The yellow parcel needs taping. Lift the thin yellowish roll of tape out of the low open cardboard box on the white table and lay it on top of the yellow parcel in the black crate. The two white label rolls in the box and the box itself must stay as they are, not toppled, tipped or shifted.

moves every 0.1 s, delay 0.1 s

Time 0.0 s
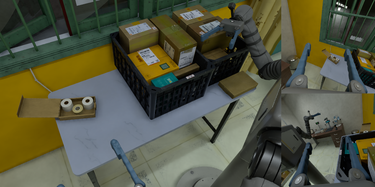C552 R585661449434507425428522565124e673715459 L473624295429507570570498571124e549696235

hold
Le497502503
Le493504508
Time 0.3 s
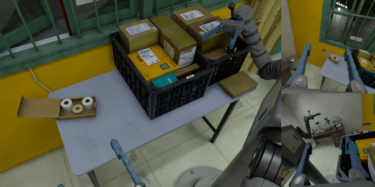C552 R585661449434507425428522565124e673715459 L473624295429507570570498571124e549696235

Le489506512
L499501501e488506513
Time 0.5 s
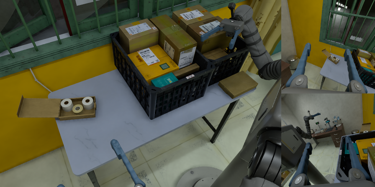C552 R585661449434507425428522565124e673715459 L473624295429507570570498571124e548696236

L497505508498500498500e490502509
L494511517496501497500e493498503
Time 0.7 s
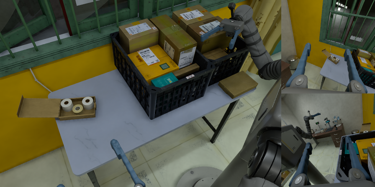C552 R585661449434507425428522565124e673715459 L473624295429507570570498571124e546698238

L490521531494502495500
L486529542492502493500
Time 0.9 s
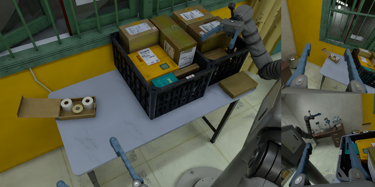C552 R585661449434507425428522565124e673715459 L472626298430510570571499571124e545697239

L483536551490502491500
L482539554489502491500
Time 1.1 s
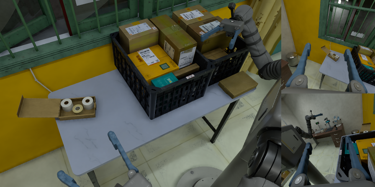C552 R585661448434507425428522565124e673715459 L469631305431517571572499570124e544696239

L482541555489502491500
L482542555489502491500
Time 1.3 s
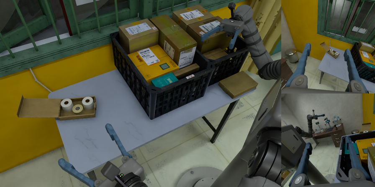C552 R585661449434507425428522565124e673715459 L466637315433525570572500569124e542693237

L482543555489503490500
L482543554489503490500
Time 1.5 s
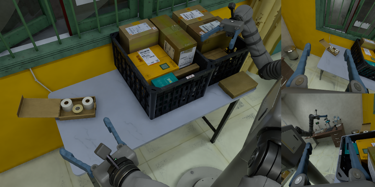C552 R585661448434507425428522565124e673715459 L463645324436533569573500568124e539688236

L482544552489503491500e470462505
L483543551489502491500e468466513
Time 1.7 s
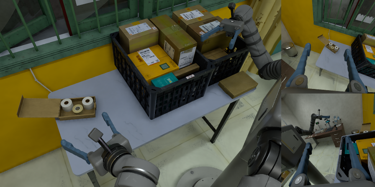C552 R585661448434507425427522565124e673715459 L460652333439541568575500567124e535681236

L483544550490502492500e466476523
L482544550491502492500e465487532
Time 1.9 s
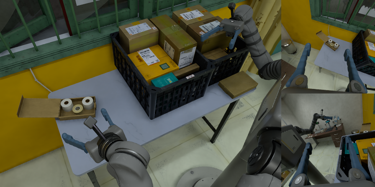C552 R585661448434507425427522565124e673715459 L457659342443549566575500566124e529675237

L482545550492502493500e467503541
L482545552494502495500
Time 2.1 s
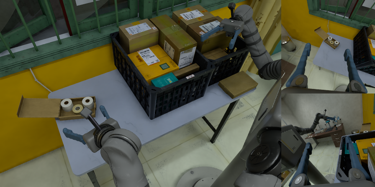C552 R585661448434507425427522565124e673715459 L454667350446555564576500565124e523672242

L483545553496502497500
L483545553
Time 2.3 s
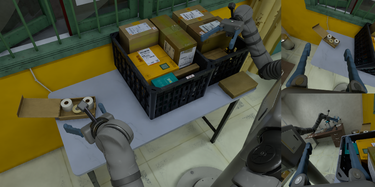C552 R585661448434507425427522565124e673715459 L451674359448559562577500564124e518674249

L482545553500501500500
L482545553
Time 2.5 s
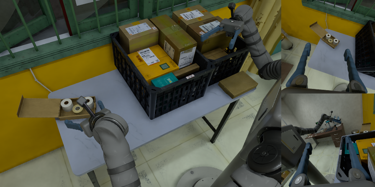C552 R585661449434507425427522565124e673715459 L448682367449560562577500563124e514679258

L483546553502501501500
L483546552502501502500
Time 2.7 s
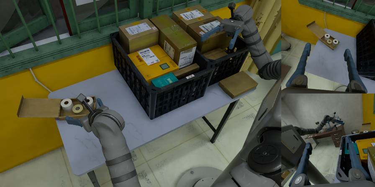C552 R585661449434507425428522565124e673715459 L444690376450560562578500563124e513684266

L483547552
L482547551502500502500
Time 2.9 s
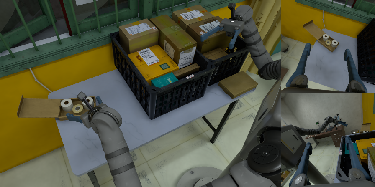C552 R585661449434507425428522565124e673715459 L441697385450559564578500562124e512689273

L482547551503500502500
L483548551503500502500
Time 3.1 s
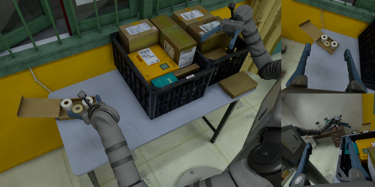C552 R585661449434507425428522565124e673715459 L438705393450558564579500562124e512693282

L483548550503500502500
L484548550502500502500
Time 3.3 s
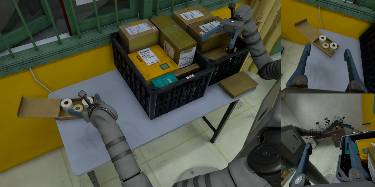C552 R585661448434507425428522565124e673715459 L435713402449556565579499562124e513697290

L484548549502500502500
L484547548502500502500
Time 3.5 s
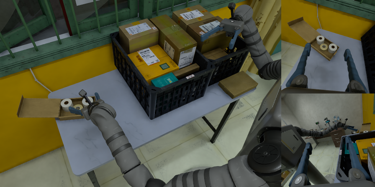C552 R585661448434507425428522565124e673715459 L432721410449555566579499561124e514700298

L486544543
L488538537501500502500
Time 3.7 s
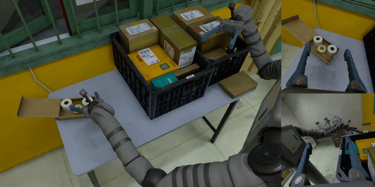C552 R585661449434507425428522565124e673715459 L429729418449554567579499561124e516701308

L491530527
L493521520
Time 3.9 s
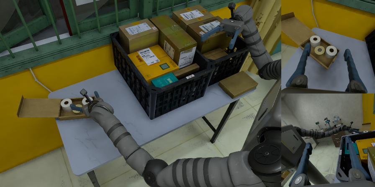C552 R585661449434507425428522565124e673715459 L427736424449553567579500561124e517701316

L496513511
hold
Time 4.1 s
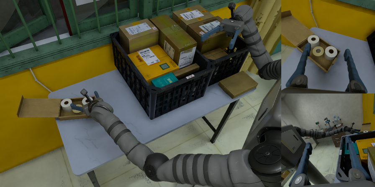C552 R585661449434507425428522565124e673715459 L426739427448553567579500561124e517700322

hold
hold
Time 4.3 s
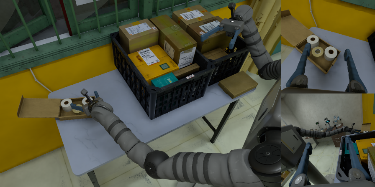C552 R585661449434507425428522565124e673715459 L426740427448553567579500561124e518699324

L501503505500500499500
L501506509499500498500
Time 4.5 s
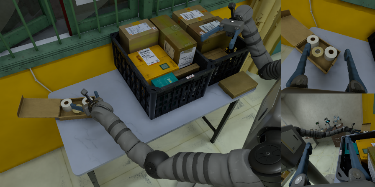C552 R585661449434507425428522565124e673715459 L426740428448553567579500561124e518699324

L502511516
L501516518
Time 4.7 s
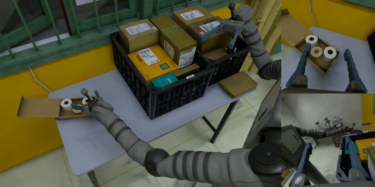C552 R585661449434507425428522565124e673715459 L426741429449554567579500561124e518699325

L501520519
L500522516
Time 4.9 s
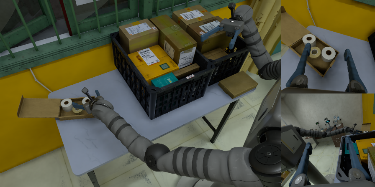C552 R585661449434507425428522565124e673715459 L426744433449554567579499561124e518697330

L499522511
L499521508
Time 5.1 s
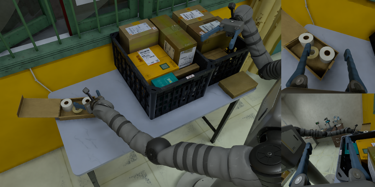C552 R585661448434507425428522565124e673715459 L426748435449554567579499561124e519695335

L499518505
L499515503
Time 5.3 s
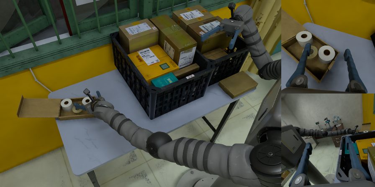C552 R585661448434507425428522565124e673715459 L426751436449554567579499561124e520693339

L499511500
L499508498
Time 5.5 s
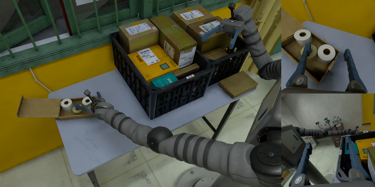C552 R585661449434507425428522565124e673715459 L426754437449554567579499561124e520690343

L499504495
L499502493
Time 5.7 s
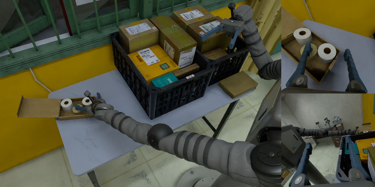C552 R585661449434507425428522565124e673715459 L426755437449554567579499561124e521689346

L500502491
L500501491
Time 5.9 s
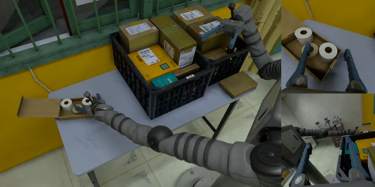C552 R585661449434507425428522565124e673715459 L426755435449554567579500561124e521690344

L500501490
L500501491
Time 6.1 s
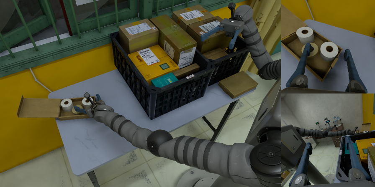C552 R585661449434507425428522565124e673715459 L426755434449554566579500561124e520692341

L501501492
L501500495
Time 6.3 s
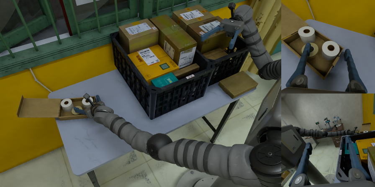C552 R585661449434507425428522565124e673715459 L426755432449554566579500561124e520694338

hold
L500498498
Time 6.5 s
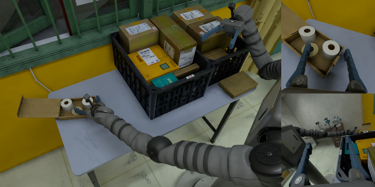C552 R585661449434507425428522565124e673715459 L426755432449554566579500561124e520696336

L500491500
L500483501
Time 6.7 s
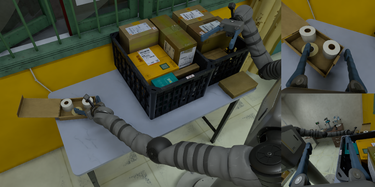C552 R585661449434507425428522565124e673715459 L426755431449555566579500561124e520696336

L499476500
L497473497500499500460
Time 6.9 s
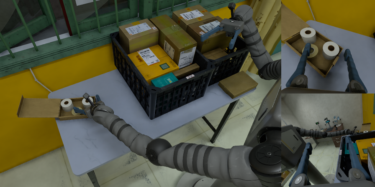C552 R585661449434507425428522565124e673715459 L426752431449554567579500561124e520696334

L490477493502495499460
L484484490503491498460
